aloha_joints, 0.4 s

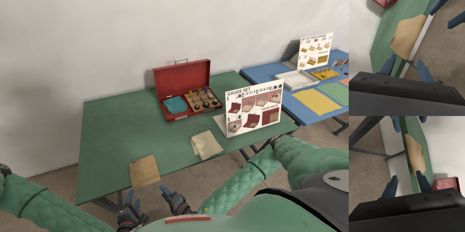R joints 37 40 -120 126 -58 -75 19, 333 -13 2, 80 49 -35, 38 4 92, 50. L joints 55 35 -141 135 -40 -104 47, 334 120 35, 86 -17 -48, -51 -25 -82, 57. Torso joints 890. Base. Head -14 49. Camera 135 -19 796, 64 -16 -75, -25 -97 0
[0.957, 0.619, -2.468, 2.355, -0.694, -1.817, 0.819, 0.52, 0.637, 0.701, -2.099, 2.205, -1.004, -1.301, 0.326, 0.45, 0.890, 0.000, 0.000, 0.000, -0.249, 0.849]

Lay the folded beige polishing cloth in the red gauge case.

[0.924, 0.682, -2.483, 2.284, -0.923, -1.679, 0.652, 0.52, 0.655, 0.706, -2.093, 2.210, -0.993, -1.281, 0.331, 0.50, 0.889, 0.000, 0.000, 0.000, -0.249, 0.849]
